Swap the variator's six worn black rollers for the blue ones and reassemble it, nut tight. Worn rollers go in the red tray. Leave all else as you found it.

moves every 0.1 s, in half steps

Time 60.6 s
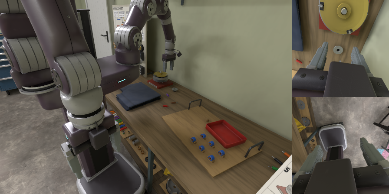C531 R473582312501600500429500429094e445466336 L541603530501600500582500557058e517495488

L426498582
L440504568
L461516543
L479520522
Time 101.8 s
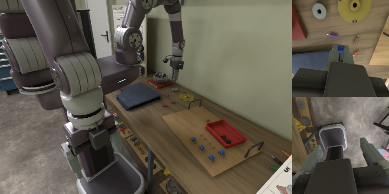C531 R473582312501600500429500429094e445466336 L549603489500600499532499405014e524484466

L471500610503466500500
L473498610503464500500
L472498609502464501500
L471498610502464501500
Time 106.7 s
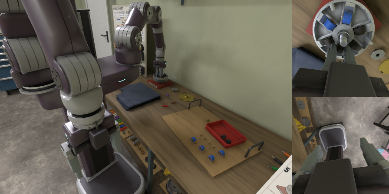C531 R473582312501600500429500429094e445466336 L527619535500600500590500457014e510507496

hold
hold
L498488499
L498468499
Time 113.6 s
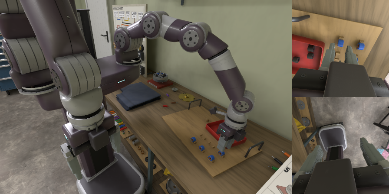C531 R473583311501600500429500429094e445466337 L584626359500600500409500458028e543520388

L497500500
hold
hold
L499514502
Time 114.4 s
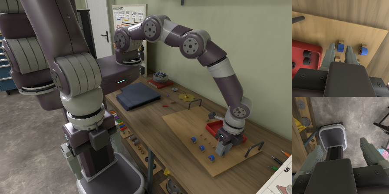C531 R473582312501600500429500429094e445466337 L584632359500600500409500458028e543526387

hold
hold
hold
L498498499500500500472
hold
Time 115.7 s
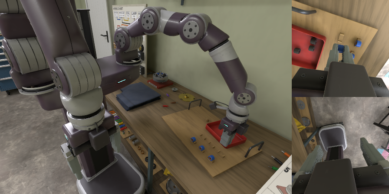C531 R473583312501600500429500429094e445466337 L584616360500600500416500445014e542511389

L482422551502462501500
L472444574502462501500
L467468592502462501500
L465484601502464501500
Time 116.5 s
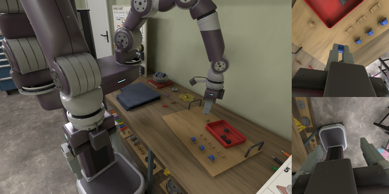C531 R473582312501600500429500429094e445466336 L573604396500600500454500411014e537488410

L460498607502468501500
L460498607502466501500
L460498607502466501500
L461498606503466500500
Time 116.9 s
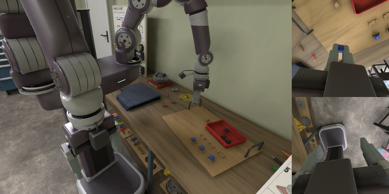C531 R473582312501600500429500429094e445466336 L566603415500600499474499403014e535483423

L463498607503468500500
L460498607502468501500
L460498607502466501500
L460498607502466501500
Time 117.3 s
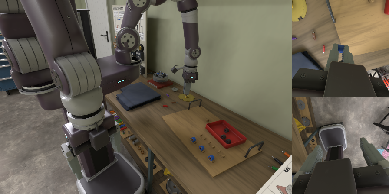C531 R473582312501600500429500429094e445466336 L558603440500600499501499400014e532481438

L461500606503466500500
L461498606504466501500
L461498606503466502500
L462498609502468501500
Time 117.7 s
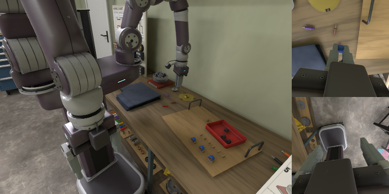C531 R473582312501600500429500429094e445466336 L552603460500600500522500402014e528481452

L460498607502468501500
L460498607503466500500
L461498606503466500500
L463498607503466502500
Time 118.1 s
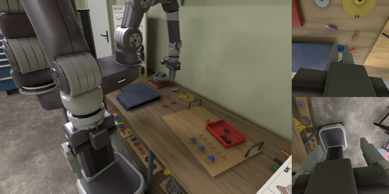C531 R473582312501600500429500429094e445466336 L544603482500600499544499410014e521482466

L461498606503466502500
L460498607502466501500
L461498606503466500500
L463498607503468500500
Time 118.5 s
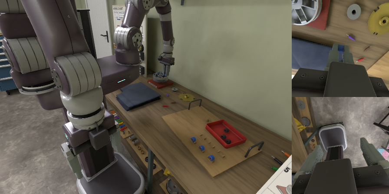C531 R473582312501600500429500429094e445466336 L536603507500600499567499426014e515486478

L463498607502468501500
L462498609502466501500
L466512597502466501500
L470532577503466500500
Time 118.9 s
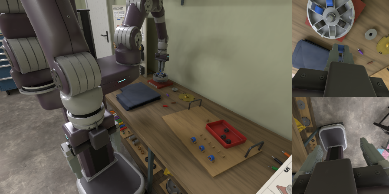C531 R473582312501600500429500429094e445466336 L529604528500600499583499443014e510493489

L480546550504470501500
L489548524503480500500
L497534508502490501500
L500514500
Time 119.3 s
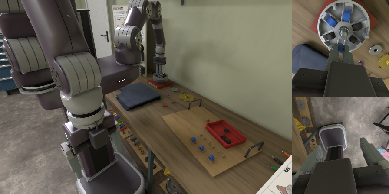C531 R473582312501600500429500429094e445466336 L527613535500600500590500457014e509502495

hold
hold
hold
hold
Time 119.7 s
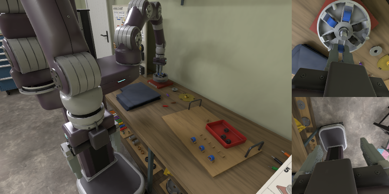C531 R473582312501600500429500429094e445466336 L527613535499600500590501457014e509502495

L498514499
L500526497501498498500
L500530497
L500522497
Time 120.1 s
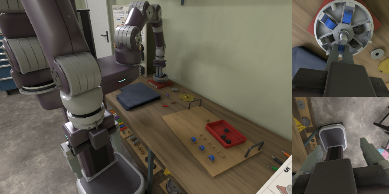C531 R473582312501600500429500429094e445466336 L527618535500600500591500458014e510505496

L498512496
hold
L498498499
hold
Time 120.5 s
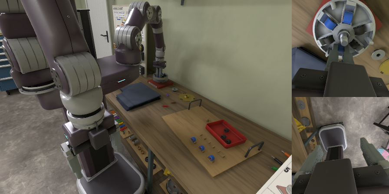C531 R473582312501600500429500429094e445466336 L527620535500600501591500458014e510506496

L498498499500500500510
L498498499500500500508
hold
hold
hold
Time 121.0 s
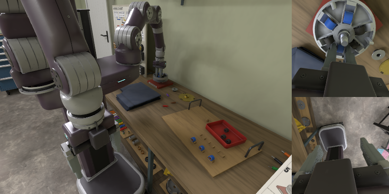C531 R473582312501600500429500429094e445466336 L527620535500600500591500458022e510507496

L498484499500502500500
L500470500500506500500
L498468499500516500500
L498476499500528500500
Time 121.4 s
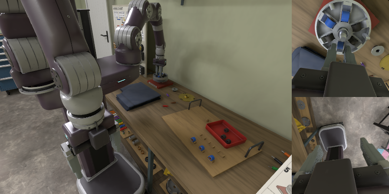C531 R473582312501600500429500429094e445466336 L527615535500600501587500451022e509503495

L496484502500534500500
L495488506500536500500
L493490510500536500500
L490492510500538500500
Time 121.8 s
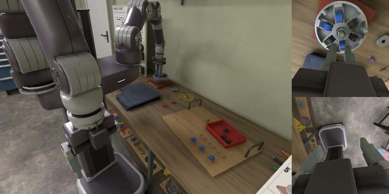C531 R473582312501600500429500429094e445466336 L526613536500600501571500430022e508502495

L489496512500538500500
L489498514500538500500
L488498516500536500500
L488500513500536500500
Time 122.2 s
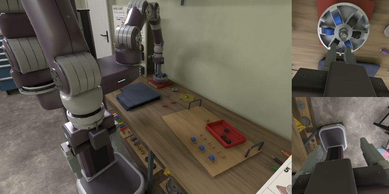C531 R473582312501600500429500429094e445466336 L523613540500600500549500413022e507503497

L489500512500536500500
L492502511500536500500
L492506507500538500500
L494510505500536500500
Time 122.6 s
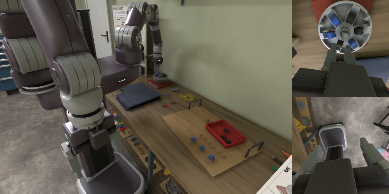C531 R473582312501600500429500429094e445466336 L522614542500600500527500404022e506505498

L496510502502532501500
L498512499502526501500
L500518497500516500500
L498524499
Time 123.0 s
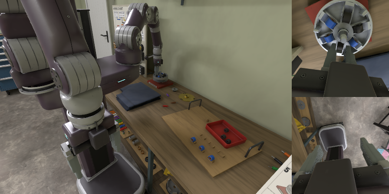C531 R473582312501600500429500429094e445466336 L522617542499600500508500400022e506507499

L498518499
hold
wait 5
L500498497
hold
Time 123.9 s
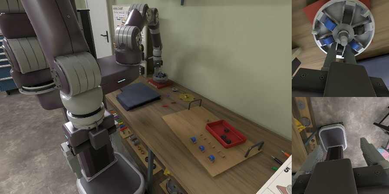C531 R473582312501600500429500429094e445466336 L522619542500600500508500400022e506509499

hold
hold
L498498499501500498478
hold
L498498499500500500500
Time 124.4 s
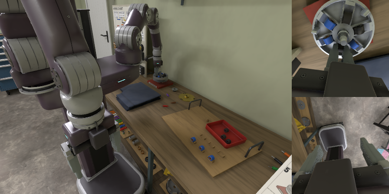C531 R473582312501600500429500429094e445466336 L522619542500600500508500400014e506509499

hold
L500490497
L500472497
L500452497500502500500
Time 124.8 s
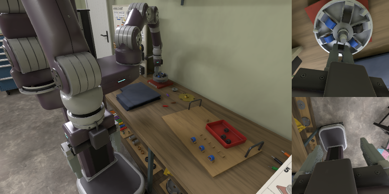C531 R473582312501600500429500429094e445466336 L522616542500600500508500400014e506507499

L502436494500508500500
L512436477500514500500
L529450447500518500500
L546468422499522502500
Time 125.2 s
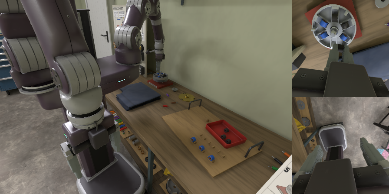C531 R473582312501600500429500430094e445466336 L526605535500600501498501400014e507496493

L553484408497522500500
L554496403497520500500
L555500402498520499500
L555500402498520499500
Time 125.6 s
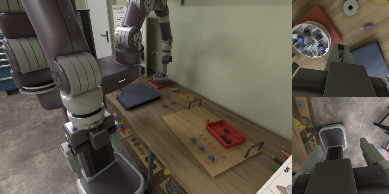C531 R473582312501600500429500429094e445466336 L537604515500600501483501401014e514489483

L554498403498520499500
L554498403498520499500
L554500403498520499500
L556500404498522499500
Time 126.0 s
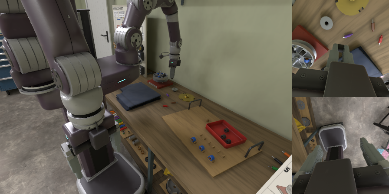C531 R473582312501600500429500429094e445466336 L547604498500600501471501404014e522486472

L556500404498522499500
L554500403498520499500
L554498403498520499500
L554498403497520500500
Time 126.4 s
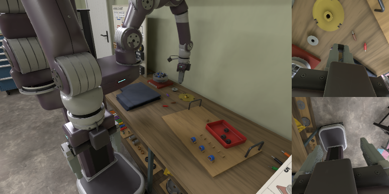C531 R473582312501600500429500429094e445466336 L560604475500600501455501411014e530485460

L554500403497520500500
L556500404498520499500
L557498403498520499500
L554498403498520499500
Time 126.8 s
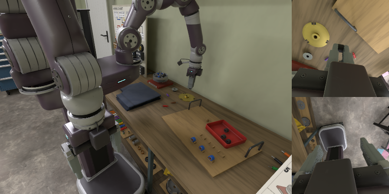C531 R473582312501600500429500429094e445466336 L572604455499600501443500418014e537486447

L554500403498520499500
L556498404497520498500
L556500404497520498500
L554500403498520499500
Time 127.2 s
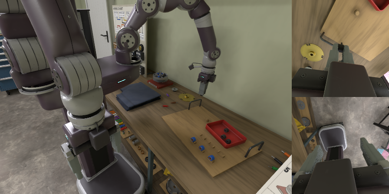C531 R473582312501600500429500429094e445466336 L582604438499600501433500426014e542489435

L554498403498520499500
L556498404498520499500
L556500404498522499500
L555512406498522499500
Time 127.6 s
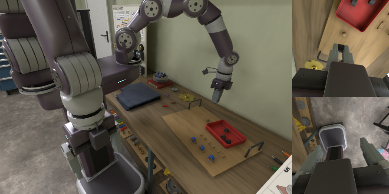C531 R473582312501600500429500429094e445466336 L595604416499600501421500438014e547495423

L551530411498524499500
L542554427498526499500
L527574450498524496500
L514578471498520496500
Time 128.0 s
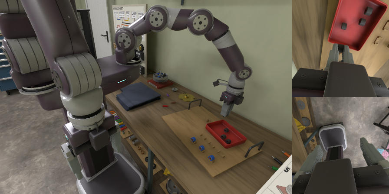C531 R473583312501600500429500429094e445466337 L602617402499600501412500453014e552510414

L506564489500514497500
L500540497498508499500
L497518500498504499500
hold
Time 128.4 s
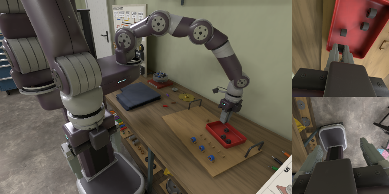C531 R473582312501600500429500429094e445466337 L603624401500600500409500458014e554518413

hold
hold
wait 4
L495516506
L493534510
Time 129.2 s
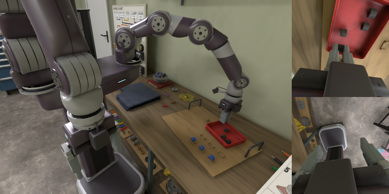C531 R473582312501600500429500429094e445466337 L603625402500600500409500458014e554520413

L494540508
L496532502
L497518500
hold
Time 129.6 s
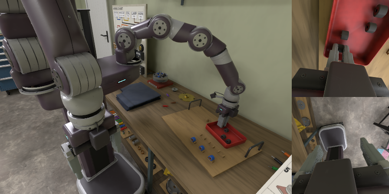C531 R473582312501600500429500429094e445466337 L602633403499600500409500458014e555525414

hold
L497498500500500500514
hold
hold
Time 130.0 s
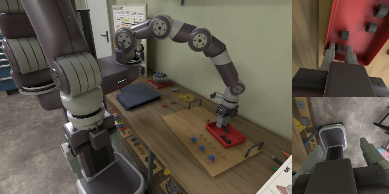C531 R473582312501600500429500429094e445466337 L602633403499600500409500458028e555526414

hold
L497492500
L497474500
L495456496
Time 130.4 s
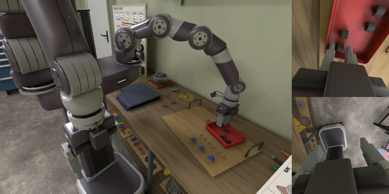C531 R473582312501600500429500429094e445466337 L602630403500600500409500458028e555524414

L477452478
L453458455
L436474438
L428488429
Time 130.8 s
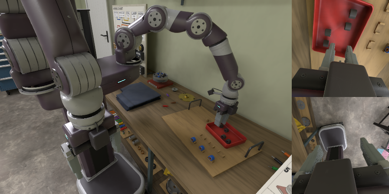C531 R473582312501600500429500430094e445466336 L595623395500600500409500458028e551513409

L425498427
L425498427
L425498427
L425498427500500500500
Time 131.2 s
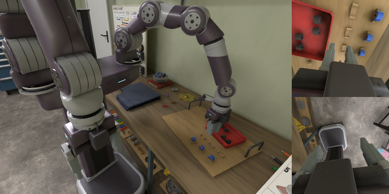C531 R473582312501600500429500429094e445466337 L577623378500600500410500457028e543508398

L428500429
L436502435
L452512454
L470516473
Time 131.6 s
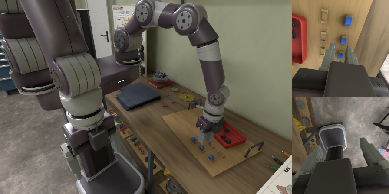C531 R473583311501600500429500429094e445466337 L566624366500600501410501457028e536507389

L487512488
L495504496
hold
hold
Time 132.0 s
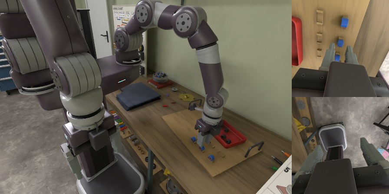C531 R473582312501600500429500429094e445466337 L565626365500600500409500458028e536509387

L499514502
L500530500
L500534500
L498526499
